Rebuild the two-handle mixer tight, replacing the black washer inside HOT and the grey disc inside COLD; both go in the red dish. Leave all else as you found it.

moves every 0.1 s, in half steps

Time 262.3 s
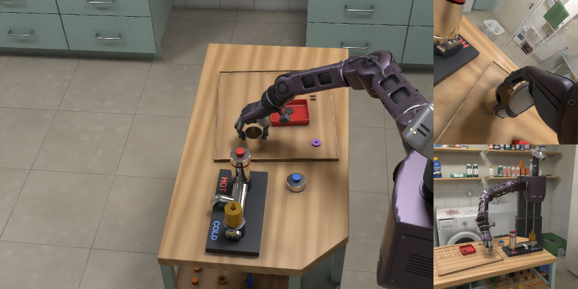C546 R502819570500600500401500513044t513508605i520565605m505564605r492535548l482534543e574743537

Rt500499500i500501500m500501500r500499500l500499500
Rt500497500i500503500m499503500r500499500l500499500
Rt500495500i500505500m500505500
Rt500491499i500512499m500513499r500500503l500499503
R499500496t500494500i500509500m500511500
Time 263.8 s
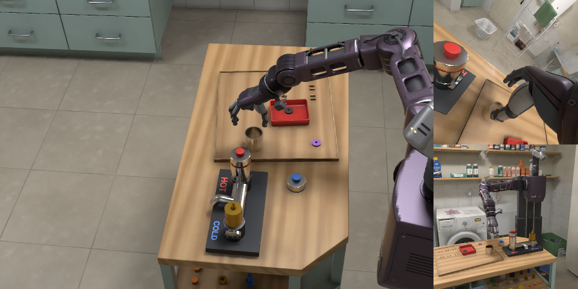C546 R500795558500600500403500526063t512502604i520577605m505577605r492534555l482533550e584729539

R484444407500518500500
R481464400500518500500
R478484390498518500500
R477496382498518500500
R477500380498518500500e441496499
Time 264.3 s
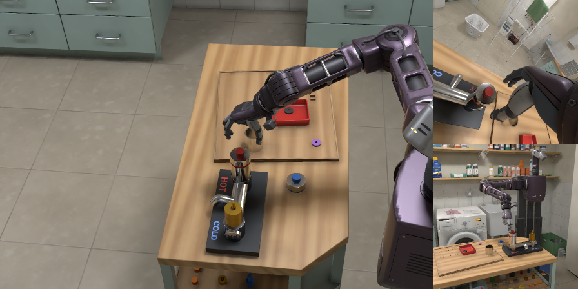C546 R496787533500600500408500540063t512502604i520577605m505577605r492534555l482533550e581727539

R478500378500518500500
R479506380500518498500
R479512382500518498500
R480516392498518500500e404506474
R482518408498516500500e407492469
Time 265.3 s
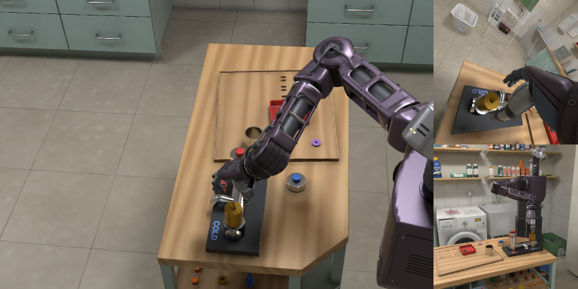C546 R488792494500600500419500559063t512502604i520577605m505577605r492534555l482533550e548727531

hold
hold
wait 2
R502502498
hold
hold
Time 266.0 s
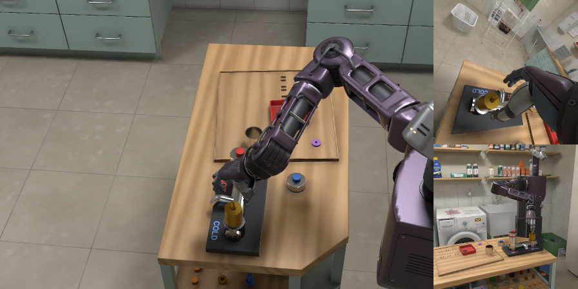C546 R488792494500600500419500559063t512502604i520577605m505577605r492534555l482533550e548727531

hold
R502514498500520500500t500503500i500496500m501497500
R501530496500542500500t500507500i500498500
R501540494500558500500t500503500i500497500m500497500e416440444
R498536498502568500500t500508500i500497500m500496499e408428429
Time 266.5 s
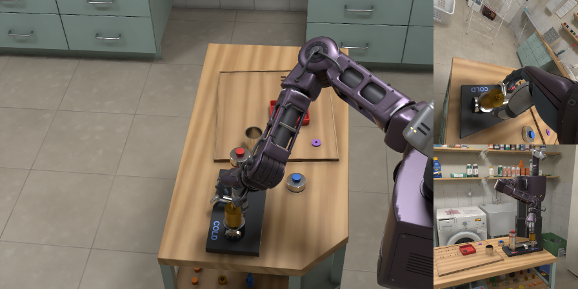C546 R488798494500600500439500579055t512506604i520574605m505574605r492534555l482533550e539723526

R500532500502578500500t500499500i500499500m500499500e415452422
R500528500502582500500e428472424
R502524500500578500500e441486431
R500522498500570500500e457496447
R501514496500544500500
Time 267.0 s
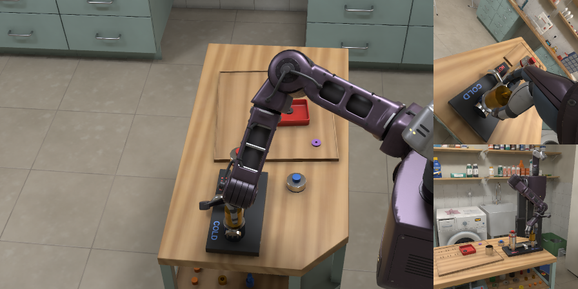C546 R488805494500600500498500600055t512505604i520574605m506573605r492534555l482533550e522716509

hold
hold
R502498498
hold
Rt500505500i500496500m500495500
R500498498e497492494
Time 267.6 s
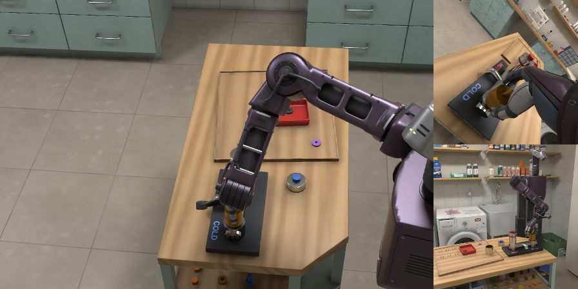C546 R488805494500600500501500600054t512506604i520573605m506573606r492534555l482533550e521717507

Rt500505500i500496500m500495500e495490491
Rt500505500i500495500m500495500
Rt500504500i500495500m500495500
Rt500504500i500495500m500495500
Rt500504500i500495500m500494500
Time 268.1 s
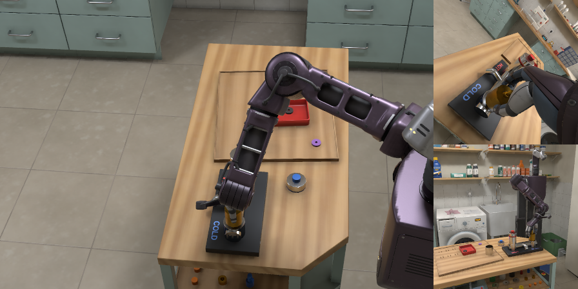C546 R488805494500600500501500600040t512512604i520566606m505564606r492534555l482533550e521715506

Rt500499500i500495500m500494500
Ri500495500m500499500
Rt500506499i500497499m500496498
Rt502522496i499491498m499490497r500501498l500500499
Rt503535489i498485496m499484494r500500497l500500498
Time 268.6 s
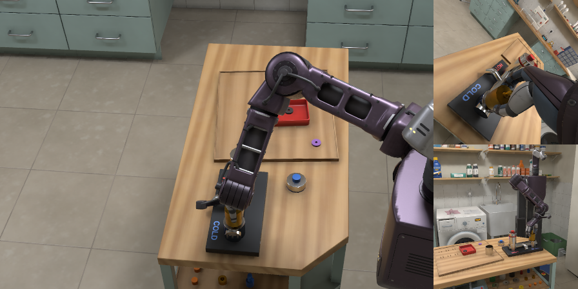C546 R488805494500600500501500600035t512513604i520562605m505561605r492534555l482533550e521715506

R500498498500490500500t504537487i498483495m499482493l501500498
R500498500500472500500t504537487i498481495m500481493r500500498l501500498
R500498500500456502500r500500498l501501498
R498498500500450502500t502537486r500500498
R496498499500448500500m500483493r500500498l500500498
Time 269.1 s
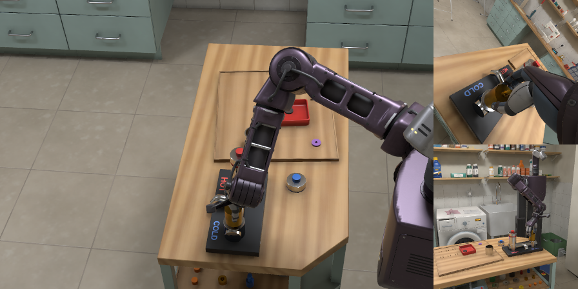C546 R489805495500600500478500597033t519514605i520561605m505559605r492534551l483534546e523714509

R494500497502446500500t495538485r500500498l500500498
R493500495502446500500e524500529
R495500495500446502500t493537486i498480494r500501498l500500498e536516544
R496500497500456502500
R498500498500476500500e521510524
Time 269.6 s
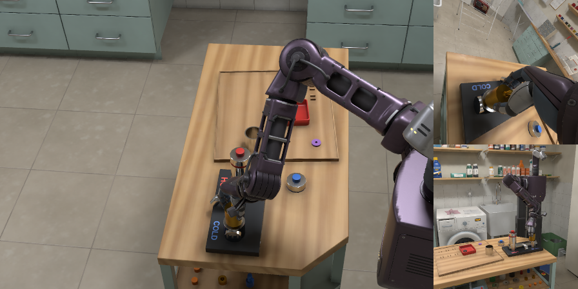C546 R488805494500600500439500580033t513515604i521561605m504560605r492534549l482534544e529715516

hold
Ri497482495r500501499l500501499
hold
R502500500500492500500t504534488i497483495m500483493
R502500498498452500500t503530491i498486496m500485495r499501499l500501500e548528546
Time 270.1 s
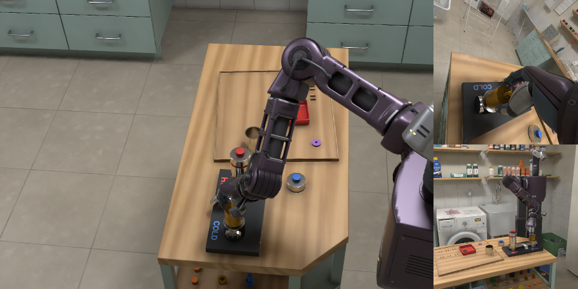C546 R488805494500600500437500577033t509515604i521561605m505561605r492535548l482534543e530715517

R499500496498408500500t503527493i498487497m500486496e595552583
R502500498498382500500t504525494i498488497m500487496e620560590
R502500498500376500500t505523494i498489497e609544567
R504502498500374500500t504522495i498490498m500488497
R503502494498380502500t502521495m499489497e523468509
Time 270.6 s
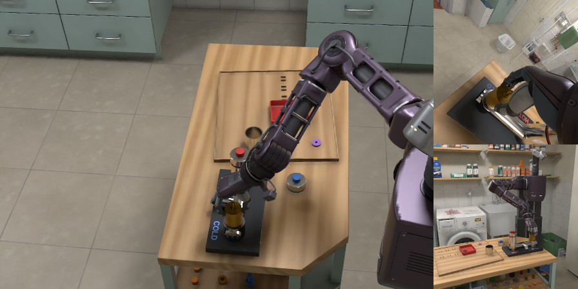C546 R488805494502600500400502495034t512515604i521562605m506561605r491536547l481535543e552724533

R501500496498412502500e493456493
R501500496498448502500t502520496
R502500498500470500500t502520496e476464483
R502500498500474500500e482476488
R500500500500476500500e494496497
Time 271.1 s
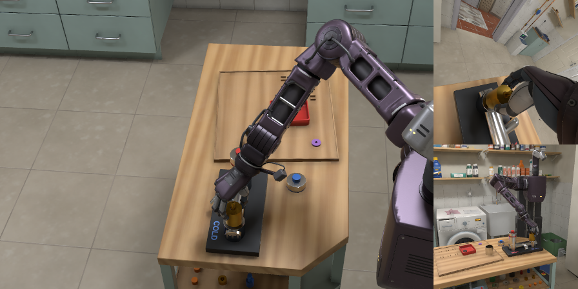C546 R488805494500600500414500449034t512514604i520562605m505561606r491536547l481535543e549715530

R500500498500474500500
R502500498502474500500
R502500498500472500500
R502500498500474500500
R502502498500464500500
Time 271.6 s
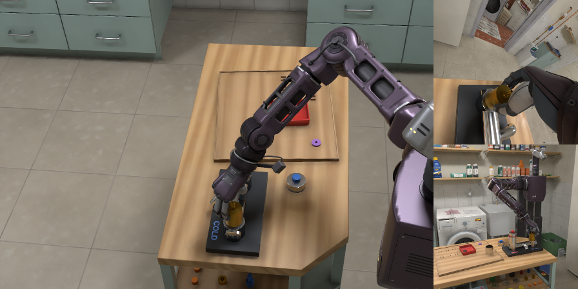C546 R488805494500600500427500432034t513514605i520562606m505561606r491536547l481535543e553723533

R504502498502438500500t500519496m501491497
R504500498500412500500e483552490
R504502498500392500500
R504502498500384500500e428532461
R504502498500376500500
